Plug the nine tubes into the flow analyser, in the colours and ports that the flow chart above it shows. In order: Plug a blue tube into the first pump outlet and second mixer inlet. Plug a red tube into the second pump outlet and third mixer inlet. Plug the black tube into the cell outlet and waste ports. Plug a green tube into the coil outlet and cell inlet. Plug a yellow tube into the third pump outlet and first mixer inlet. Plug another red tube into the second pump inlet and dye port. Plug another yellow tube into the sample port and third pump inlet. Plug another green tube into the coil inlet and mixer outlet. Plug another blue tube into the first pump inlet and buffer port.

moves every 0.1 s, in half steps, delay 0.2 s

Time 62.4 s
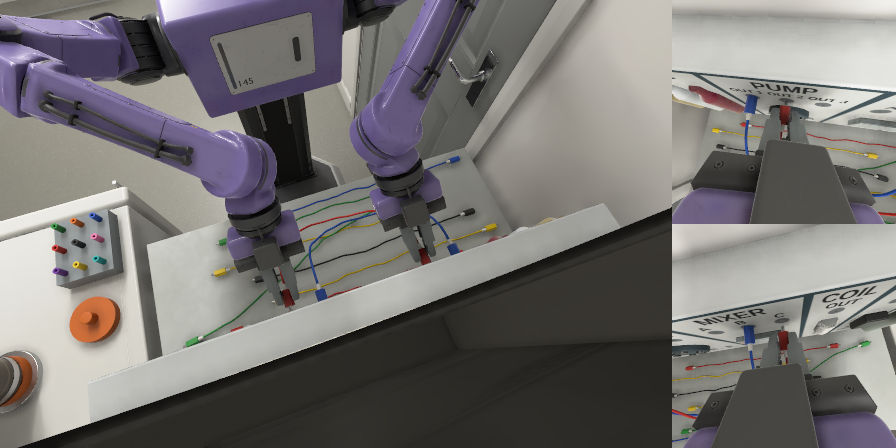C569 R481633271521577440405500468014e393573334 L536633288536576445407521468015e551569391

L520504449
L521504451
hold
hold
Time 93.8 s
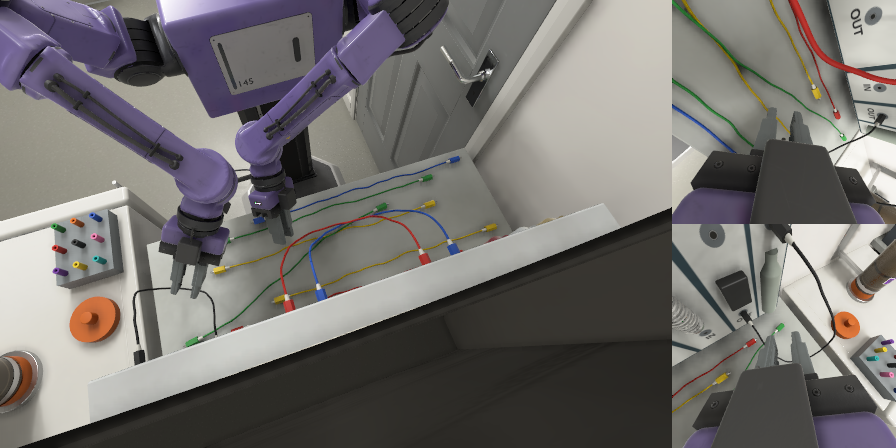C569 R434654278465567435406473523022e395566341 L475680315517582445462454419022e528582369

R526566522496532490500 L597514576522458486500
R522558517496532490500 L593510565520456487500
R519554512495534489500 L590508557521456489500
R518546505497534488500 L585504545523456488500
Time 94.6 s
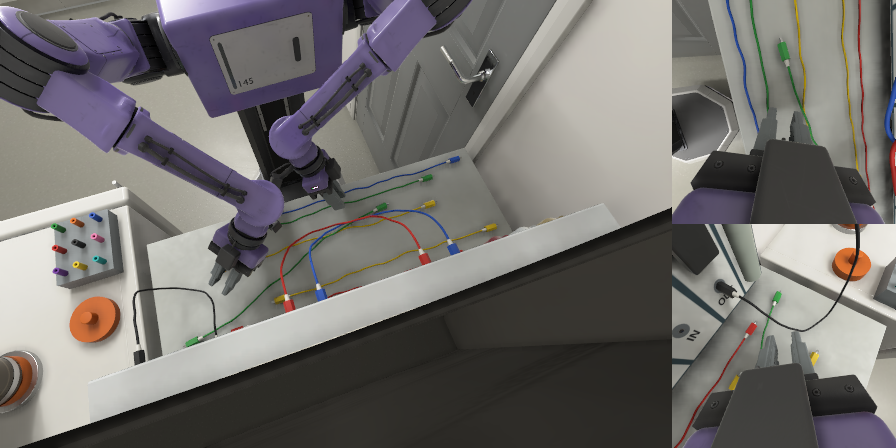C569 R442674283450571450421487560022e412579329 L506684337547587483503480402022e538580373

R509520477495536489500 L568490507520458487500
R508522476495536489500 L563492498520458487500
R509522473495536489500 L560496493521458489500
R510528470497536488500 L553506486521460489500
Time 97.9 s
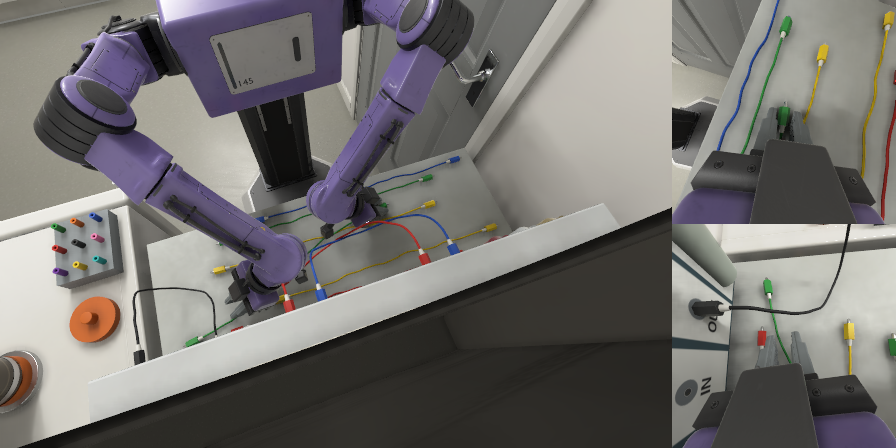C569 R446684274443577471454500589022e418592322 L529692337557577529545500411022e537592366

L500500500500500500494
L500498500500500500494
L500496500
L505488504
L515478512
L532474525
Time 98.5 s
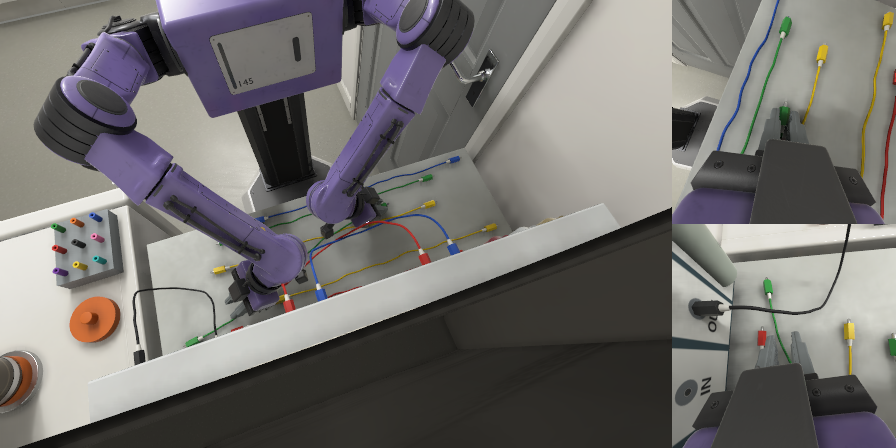C569 R446684274443577471454500589022e418592322 L529692337557577529545500411015e538591366

L550478537
L564488549
L572494554e549470540
L577498558e548472543
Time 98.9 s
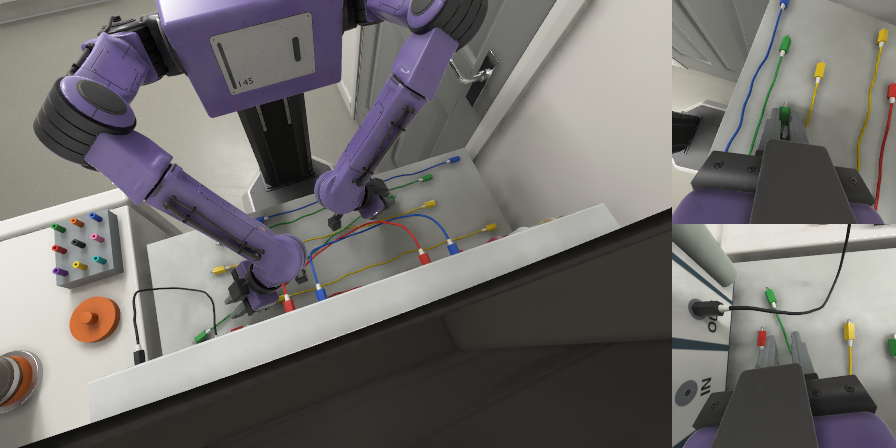C569 R445684274443577471454500589022e418592322 L536688342557577529545500411015e544587371

L577500558
L564500549
L538500530
hold
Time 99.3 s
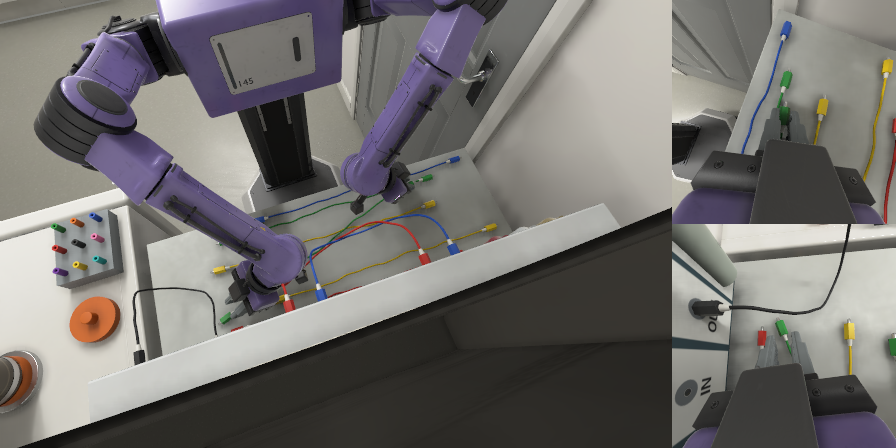C569 R446684274443577471454500589022e418592322 L548688352557577529545500411015e552582378

hold
hold
hold
hold
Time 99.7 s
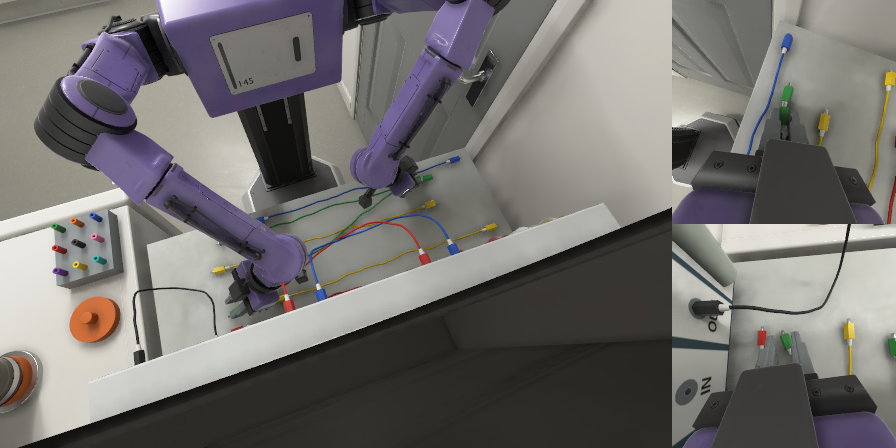C569 R445684274443577471454500589022e418592322 L550688353557577529545500411015e553582379

R501508502500488500500
R498518501500478500500
R498526501500468500500
R497528499499468498500
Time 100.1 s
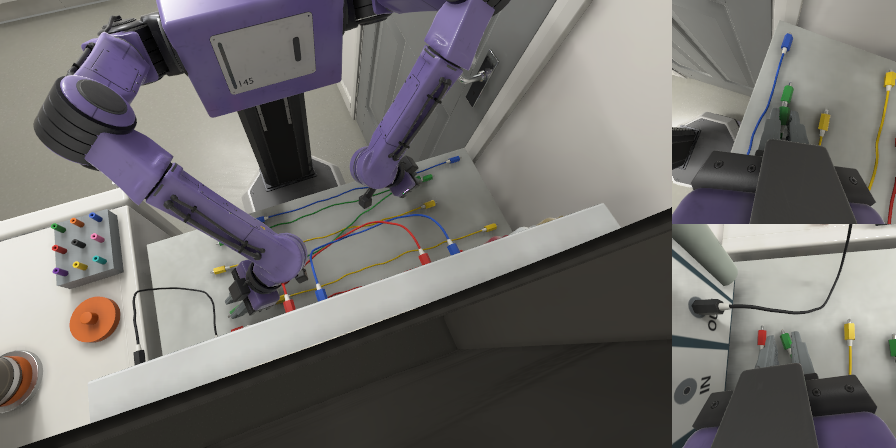C569 R446685274444577468449500586022e417592322 L550688353557577529545500411015e553582379

R500528500499478498500
R500528500
R500524500
R500516500
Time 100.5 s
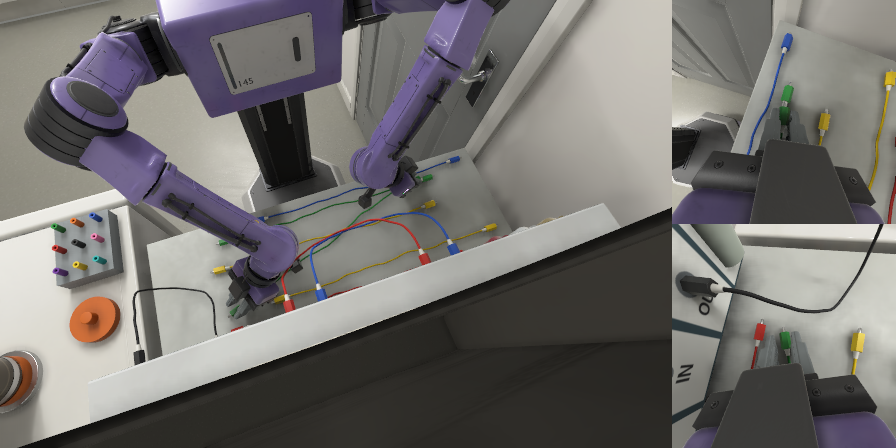C569 R445690274450577460438500578022e415593322 L550688353557577529545500411015e553582379

hold
hold
R498500501
R500500500500500500487
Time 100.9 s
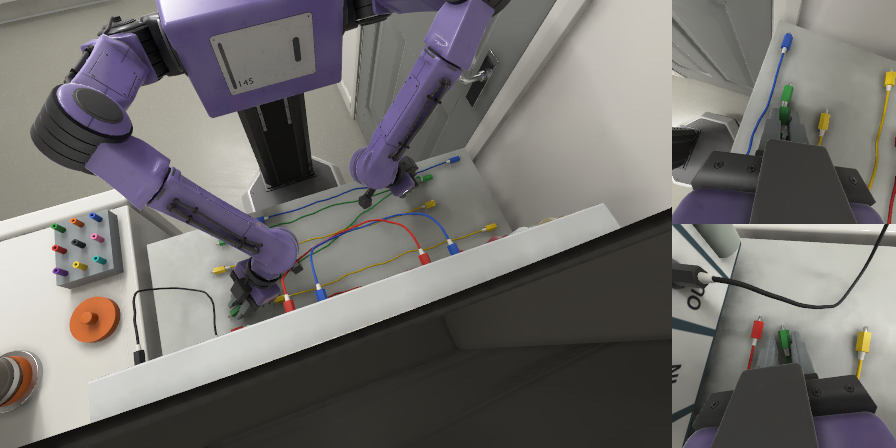C569 R445692274450577460438500578022e416594321 L550688353557577529545500411015e553582379

hold
hold
hold
R499488503500498500500 L499484498498502501500
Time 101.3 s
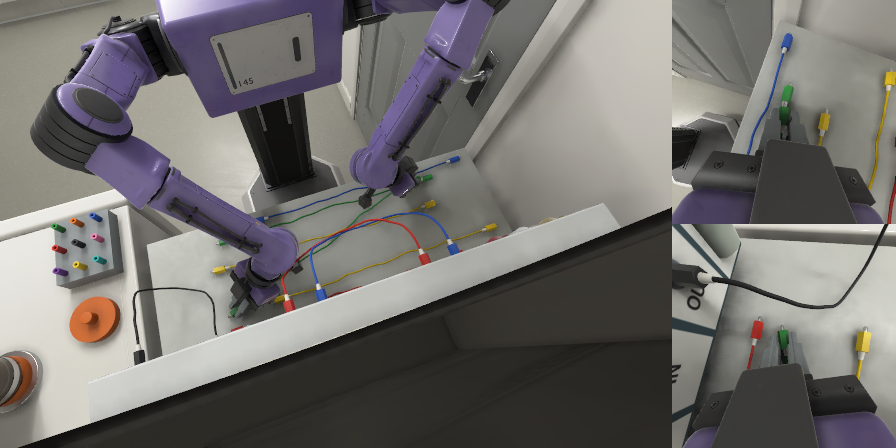C569 R445692274450577460438500578014e416594321 L550688353557577529545500411015e553582379

R497466507500494500494 L498460497497506502500
R493450523499490498500 L487432487492516503500
R488448548499484498500 L470414479489528505500
R480460574500482496500 L452406464486536504500
R474472587500480496500 L436406455484542505500
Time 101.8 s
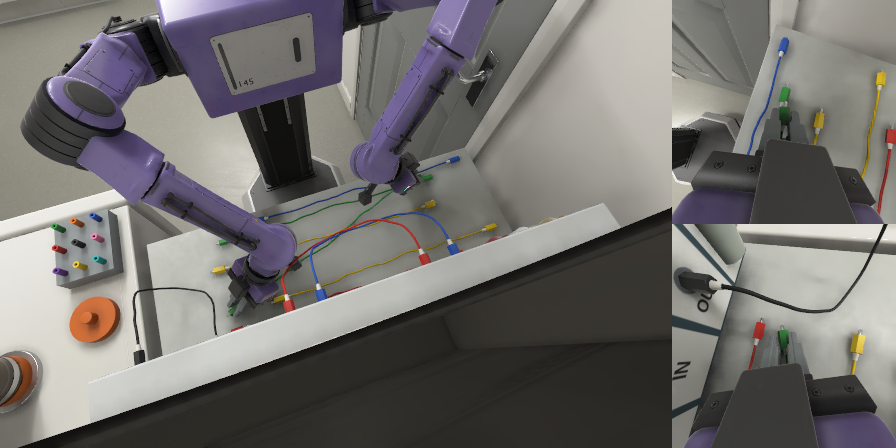C569 R445687276452577458434501576014e412588323 L549681352558578524540498408015e553575385

R473480588500480496500 L428410446483544506500
R474484583501478497500 L422416440483546506500
R475482573501478497500 L420418437482544509500
R478476559501478497500 L416420435482544509500
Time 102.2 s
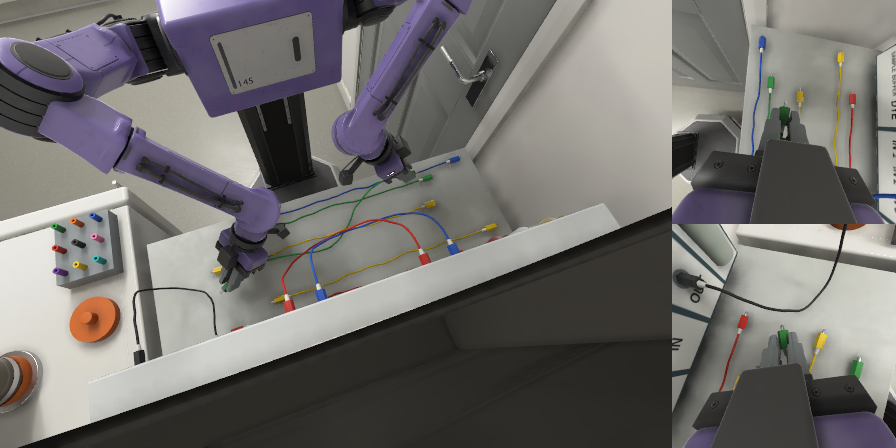C569 R441682290460578452426503567014e403579328 L539665344558581502517490402015e550567393

R480468539498476497500 L411422431482544509500
R484460520498476497500 L409426427481546507500
R486454500498472497500 L410430424481546507500
R489450486500470496500 L412434423481546507500
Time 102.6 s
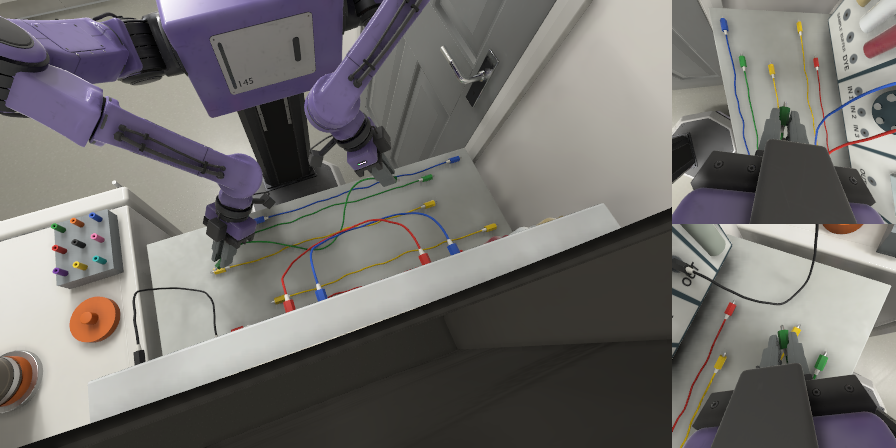C569 R437677299469578446417505556014e395574333 L524651333552583479492480402015e547564396

R490446473498468494500 L413440425482544509500
R494442464498466494500 L413446425482544509500
R496440453498466494500 L412452423482544509500
R499436446497464495500 L411458419481546507500
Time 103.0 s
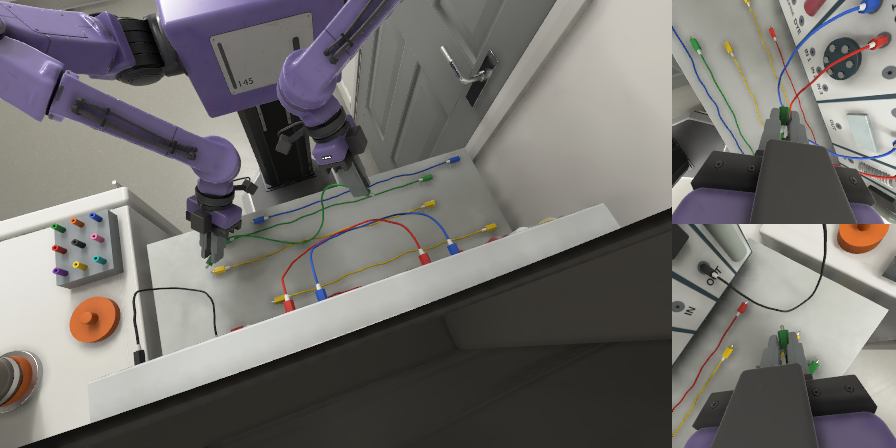C569 R435669297481579441409508540014e381570340 L509640320540581457468469411015e544563395

R500434441496462493500 L410466417481546507500e485514469
R503430437497460492500e418528535 L406472415481546507500e481518462
R506426435497458492500e415550523 L401480411482546509500e478526455
R511422434497458492500e418566509 L396488407482546509500
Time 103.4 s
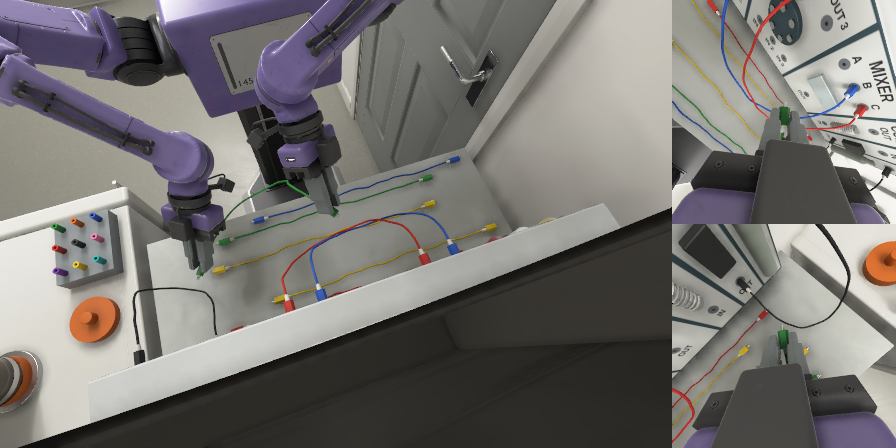C569 R435658288497578438403512519014e367572347 L494633306523577441447459426015e542565390

R515420434497456492500e429576495 L397498400482544509500
R518422432497458492500e447574486 L396504395480544510500
R522426430497458492500e469564477 L406508392482542509500
R524434426496462493500e493542474 L418512393482540509500
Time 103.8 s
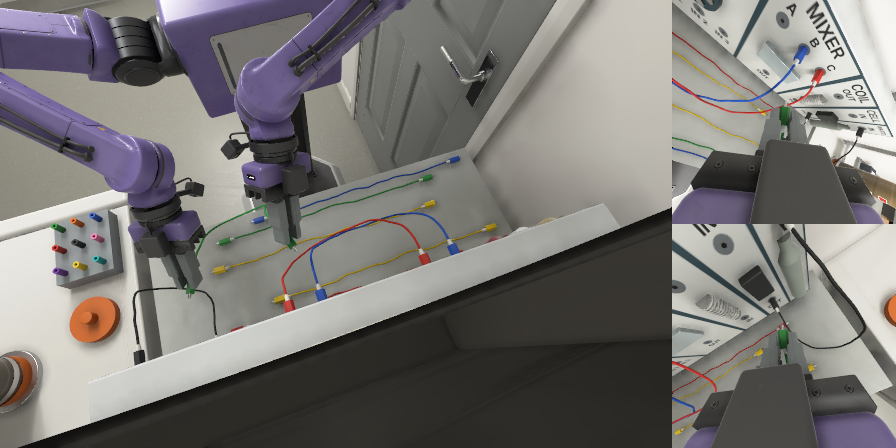C569 R437645277517577439402517494014e355584348 L476631290502571430432449447015e537572380

R527448426497468495500 L443510399485534507500
R526468429498476497500 L472510411489526505500
R522484446498486497500 L496506434492516503500
R514494470 L505504464
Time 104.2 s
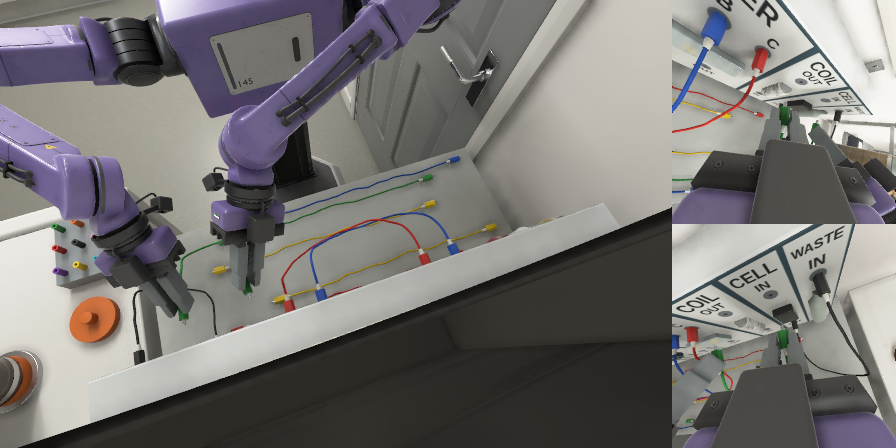C569 R441634264532576443406520473014e355589343 L463632272483564425425442468015e532583369

R505496490497498499500
hold
hold
hold
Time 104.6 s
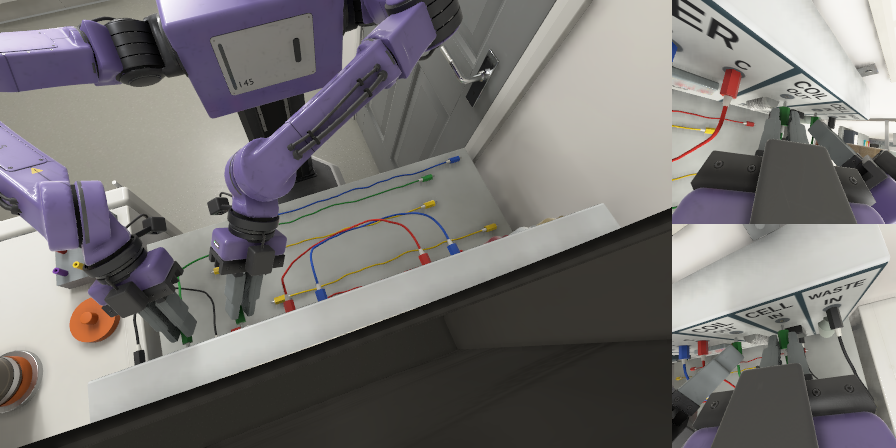C569 R443633258536575444407521469014e357588341 L463633265478562425424441473015e532586367

hold
hold
R500500500 L502500499
hold
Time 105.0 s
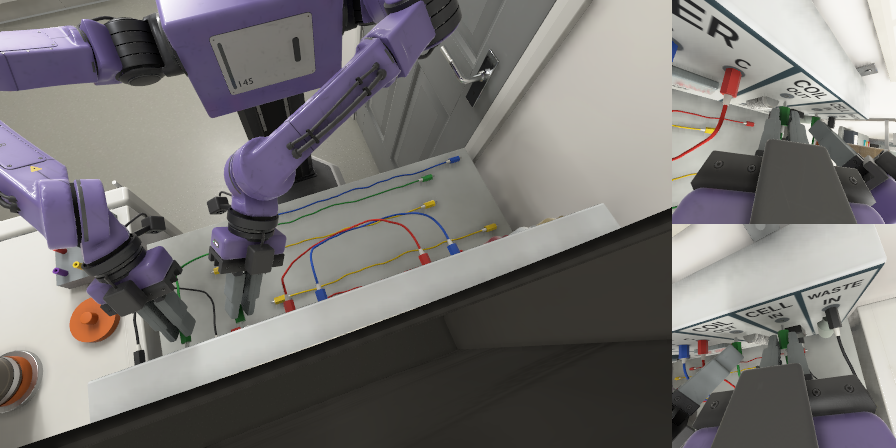C569 R443633258536575444407521469014e357588341 L463633266479562425424441473015e532586367

hold
hold
L500500500
hold
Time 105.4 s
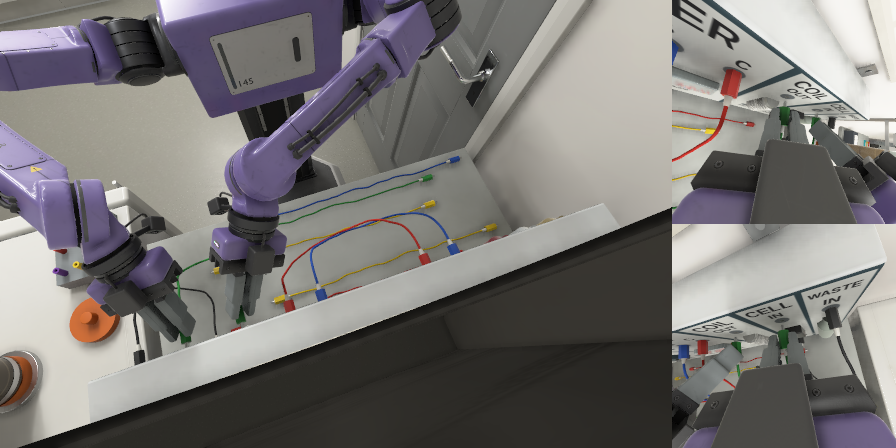C569 R443633258536575444407521469014e357588341 L463633265479562425424441473015e532586367

hold
L501500497500504500500
L500500493
L503500486498504501500
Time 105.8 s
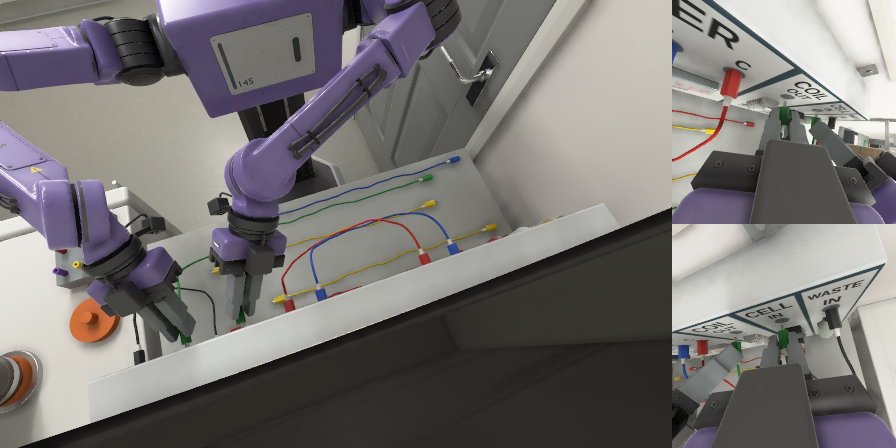C569 R443633258536575444407521469014e358588341 L463633265479562425424441473015e532586367

L507502481
L512502474498500501500
L516504466497496499500
L523504457496494498500
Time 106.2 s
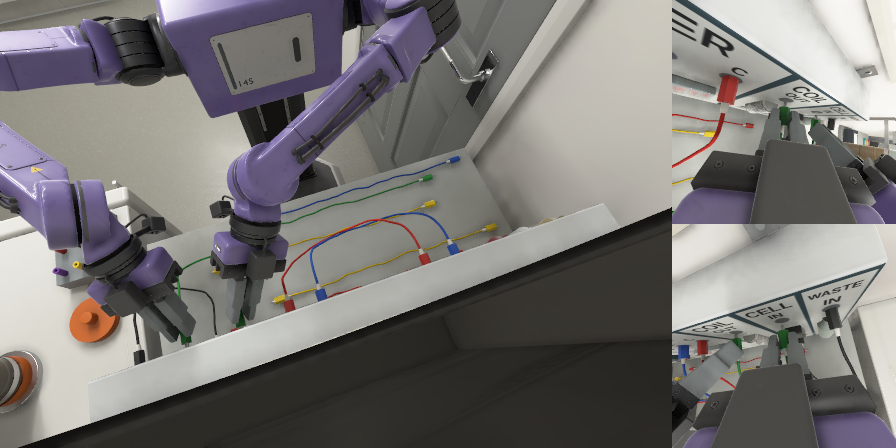C569 R443633258536575444407521469014e357588341 L464633263476562425423441475015e532588366

R501504494 L526506448
L526506448494494499500
R503510486503500501500
R505510485
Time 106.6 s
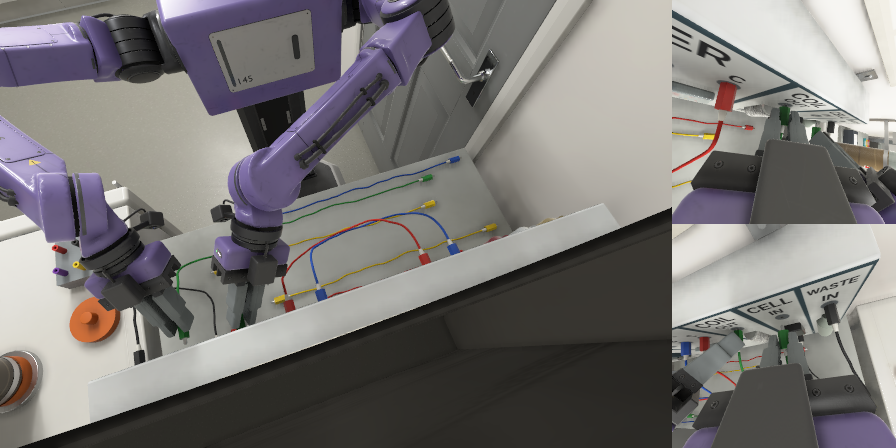C569 R442632260536574443407521469014e357588341 L464633262477562425423441475015e531591365

hold
hold
L512504478497496499500
L503502493498500501500
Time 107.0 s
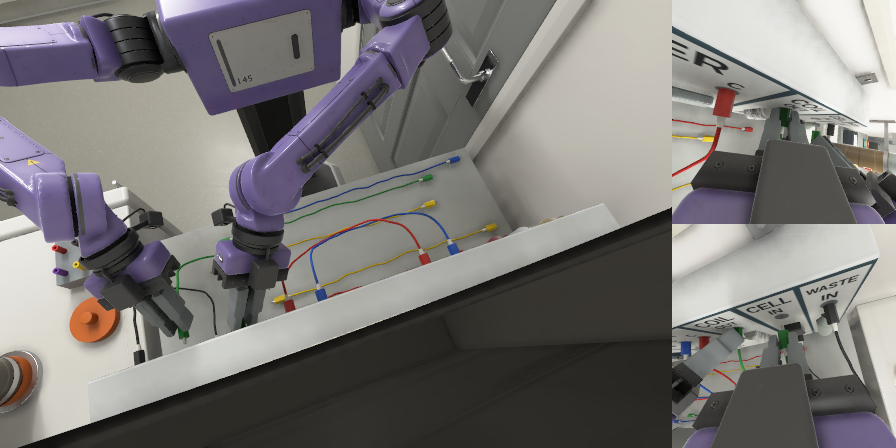C569 R442632260536575444407521469014e358588341 L464633261477562425423441475015e531591364

L500500500
L498500504500502500500
hold
L499500503500502500511
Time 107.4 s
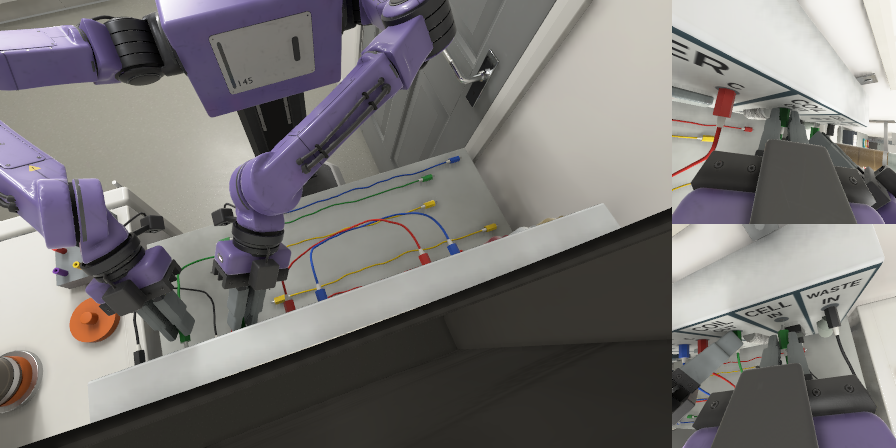C569 R443633258536575445407521469014e358588340 L464633261476562425424440475015e532589365

R502498499502496499500
R503500493503494501500 L499498503
R503502486
R505502482
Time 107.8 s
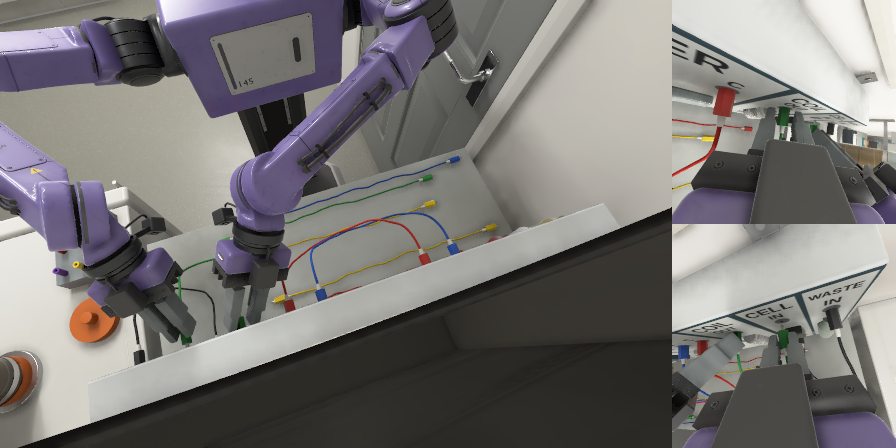C569 R443633258536575445408521468014e358589340 L464633261476562425424440476026e532590365

R507502474497500499500
R509502469 L500498504
R512504459494502499500 L504492514
R512506452492502498500 L507486526
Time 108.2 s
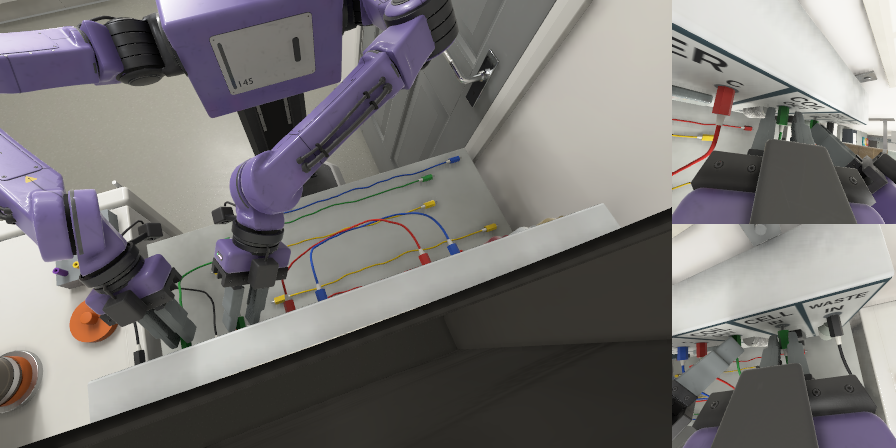C569 R444633256537576447408521467014e360588339 L464633262476562425423440476026e532589366

R511506453 L511480536
L511476540
R509508461 L512486523
R510508463
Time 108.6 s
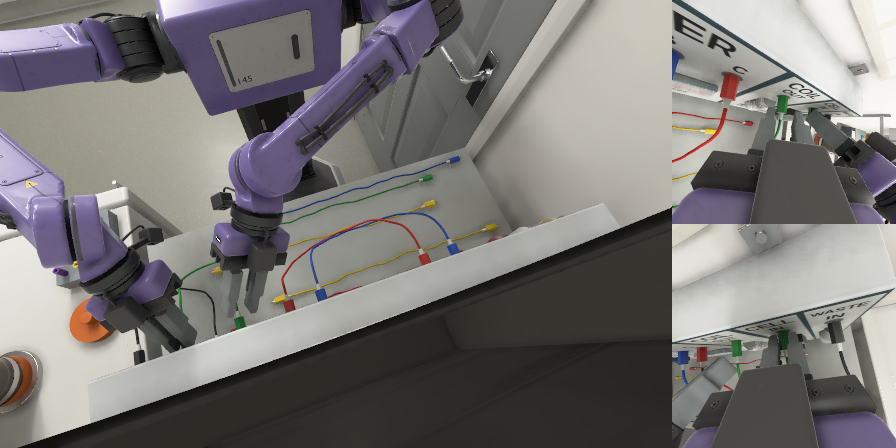C569 R444633254537576446408521467014e362588337 L464629269475561425423440476026e536585369

hold
L505510485
hold
R509508466
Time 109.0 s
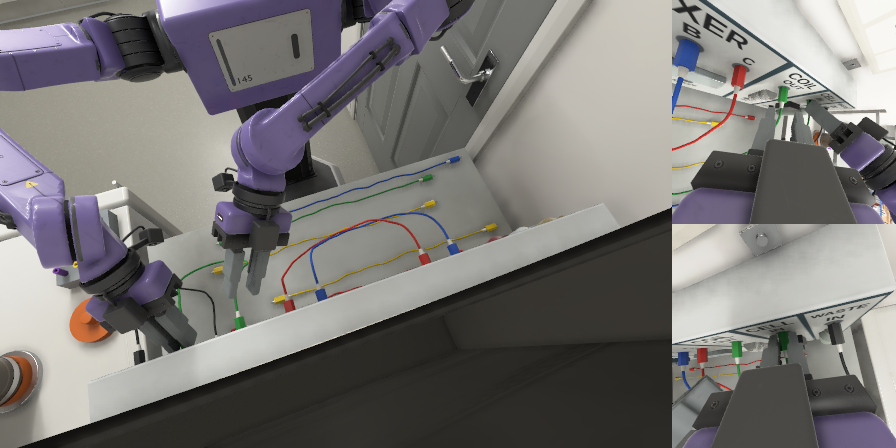C569 R444633254537576446408521467014e362588337 L465626272476561425423440476026e537583371

R503506479497500499500 L505508485
R500502493500500500500
R500502500
R501500502500500500500
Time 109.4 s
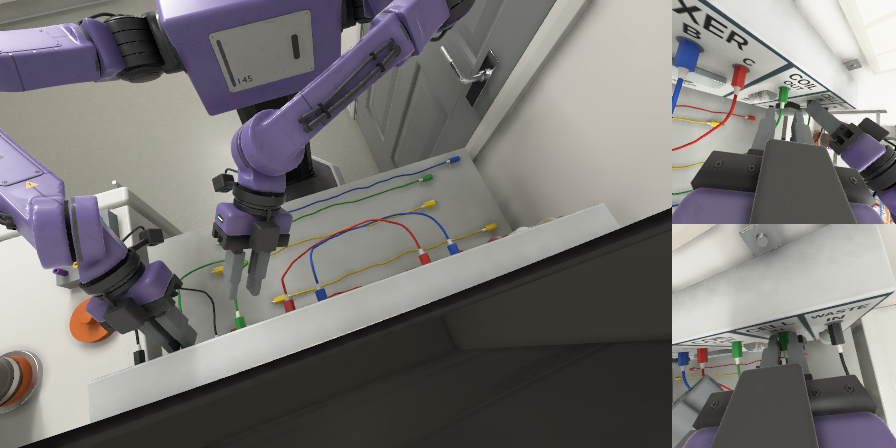C569 R444633254537576446408521467014e361588337 L465627271476562425423440476026e537583371

R502500503
R501500502 L498500501
R499500503
R499500503
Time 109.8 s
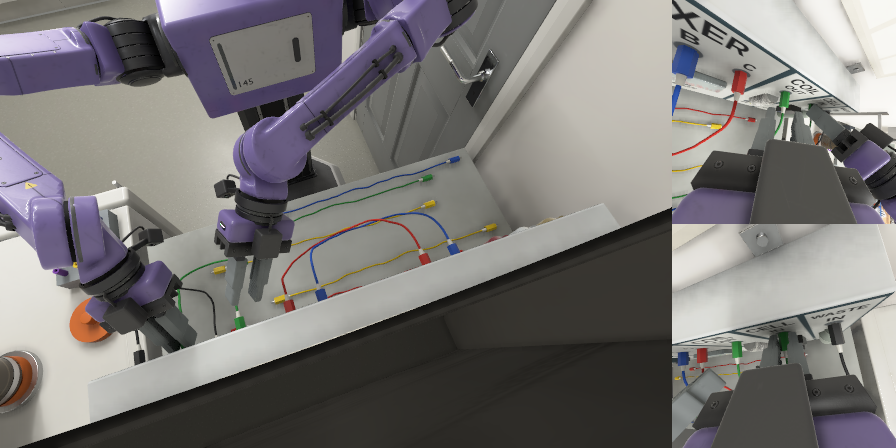C569 R444633254537576446408521467014e361588338 L465628270476562425423440476026e537583371

hold
hold
Le492488505
R500500504 L501498502e481472514
Le469458522
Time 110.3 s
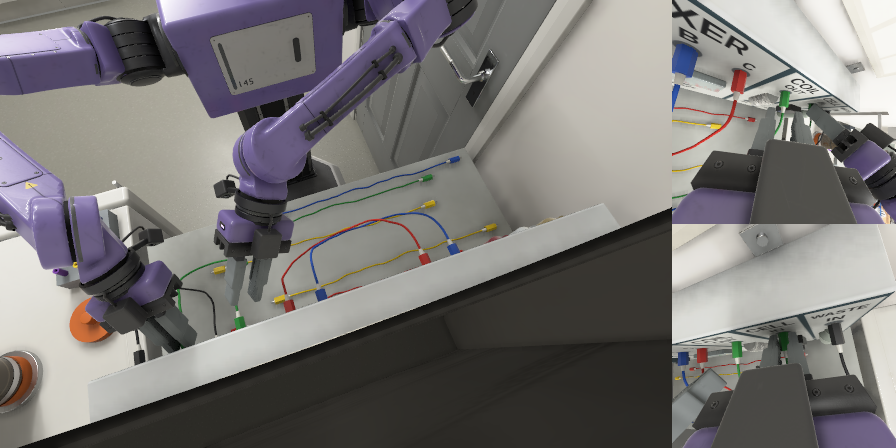C569 R444633254537576446408521467014e360588338 L465628270475562425424440476026e537583371

Le461454525
Le462460522
hold
hold
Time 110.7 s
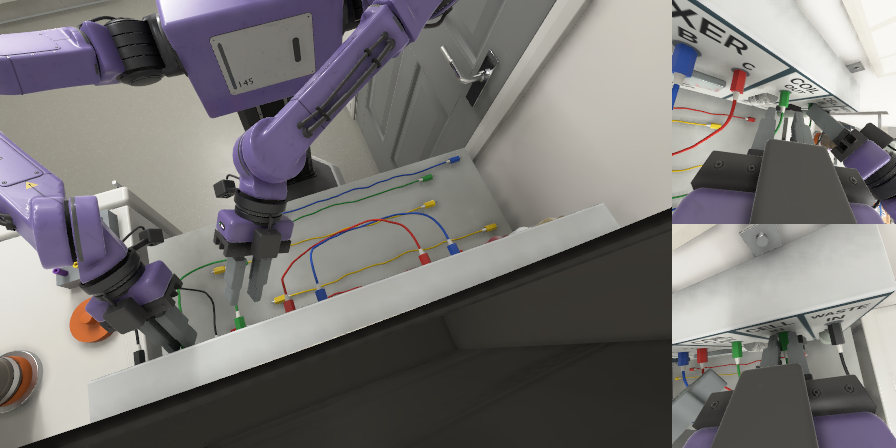C569 R444633254537576446408521467014e360588338 L465628270475562425423440476026e531576374

hold
hold
R499500503502500499511
hold
hold
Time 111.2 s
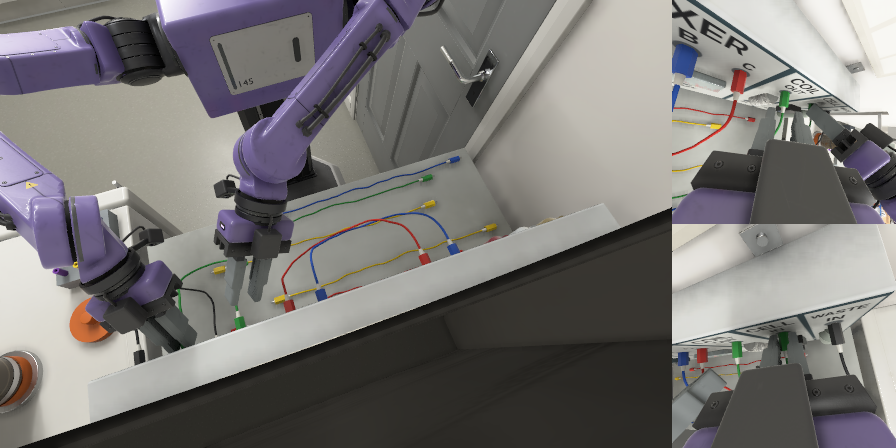C569 R444633254537576446408521467014e360588338 L465628270475562425423440476026e530574375

hold
hold
hold
R499498503 L501498502
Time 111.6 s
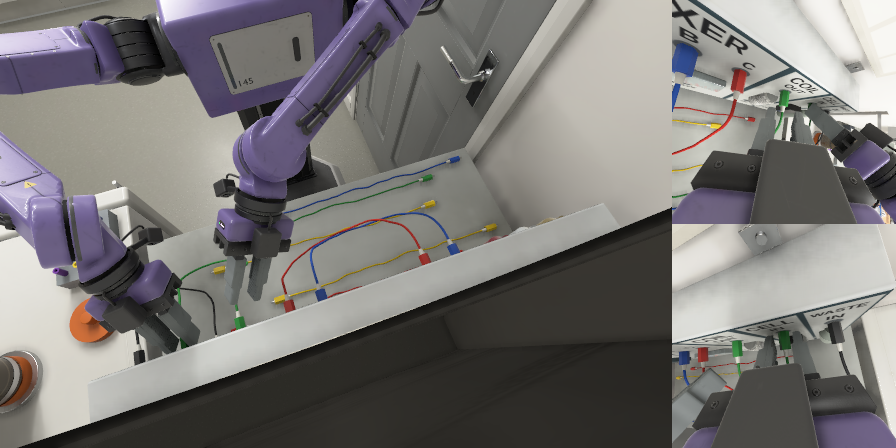C569 R444633254537576447408522467025e360588338 L465628270475562425423440476026e530574375

R499498503
R497490507
R489474516 L501500502500498500500
R483462532501504502500 L506500510502494499500
R482466554501514502500 L518500529505488497500
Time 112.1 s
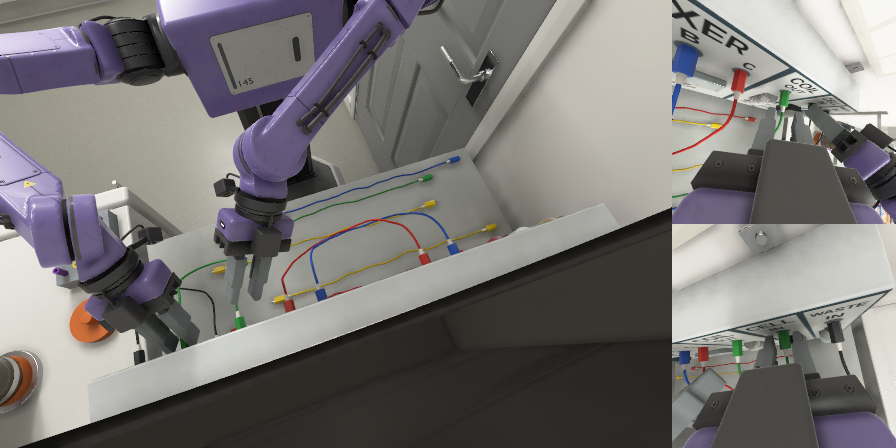C569 R444632255537576447408522467025e360588339 L465627270475562425423440476026e530574375

R486484575500524504500 L539498554508480495500
R496506595502532506500e482490528 L567504576512472493500e510446560
R505522606503538508497e489496516 L587508589515466493497e514442571
R513534610504540507500e500502500 L600514595515464493500
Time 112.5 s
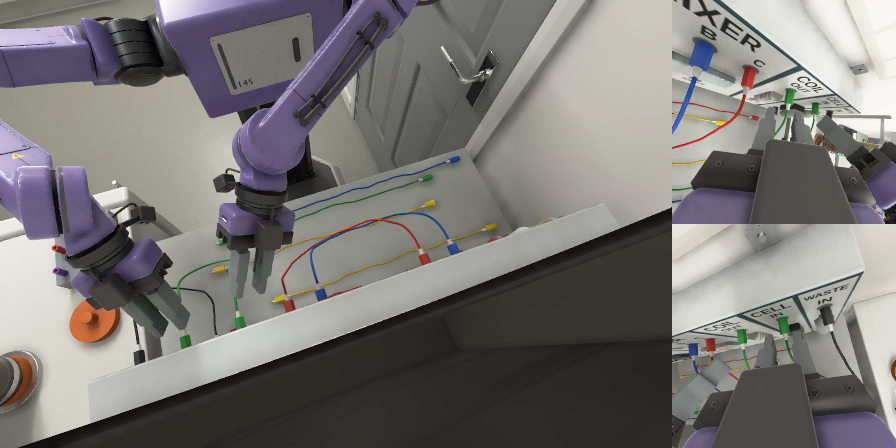C569 R441628264531577444405521475025e355586345 L469627275482565426425443468026e530569381

R515542606503542505500e515490493 L605518595516464492500
R517548603503540505500e530474491 L608520593516464492500
R520552599502540506500e546458487 L610522592516464492500
R520558596503538508500 L613524589516464492500e537478562
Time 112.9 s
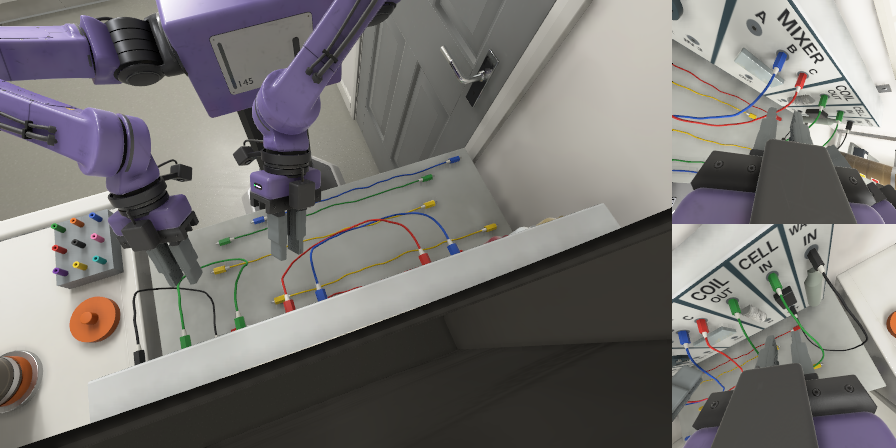C569 R442633282515578440402518498022e357585345 L485630291500571429431449449023e534560394

R522562590502538506500 L615526588516464492500e556496552
R521568582503538505500 L615528586516466492500e578512538
R523572573503538505500 L618532582516466492500e584522532
R523578566503538505500 L619536576515464490500e582528529
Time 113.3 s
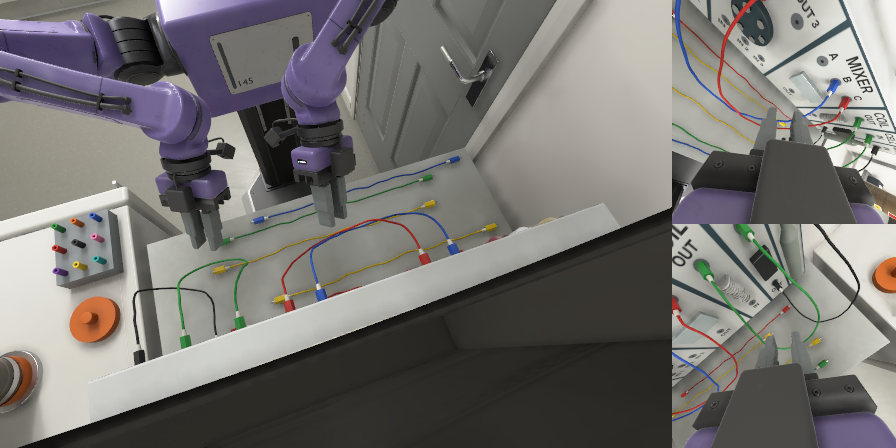C569 R446643299498579439403514521022e368577341 L504633307517576437441456432023e543558404

R523582559503538505500e619482463 L620540571515464490500e566524529
R523584547503536505500e619496463 L620544566515464490500e550520530
R522584536503536505500 L621544561516464492500e549522526
R524584523503536505500 L623550553516464492500e546526516
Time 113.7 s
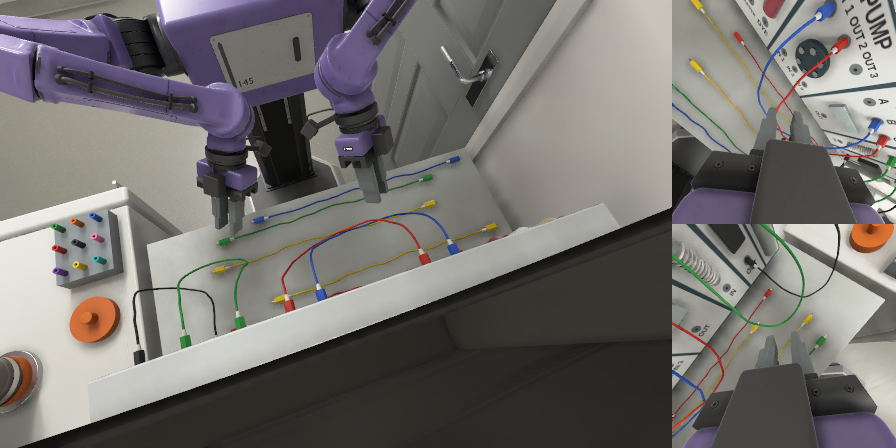C569 R449656310482579442410510543022e388573335 L524639320532580449455465418023e555563409

R524582508503536505500 L624556543516462492500
R528578492502534503500 L625564533516464492500
R526570477502534503500 L624566524515462490500
R527560464502534503500 L620568514515464490500
